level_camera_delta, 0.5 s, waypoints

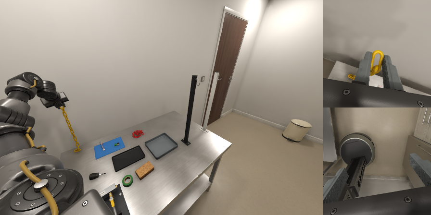R 474 167 -112, 0 100 0, 80 0 -61, 110. L -681 323 655, -40 73 55, 70 -14 70, 20. Base. Head 37 27. Camera 706, 0 45 89, 100 0 0

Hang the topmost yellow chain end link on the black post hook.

R500500500500500500500 L567356537509510508480 B500500500
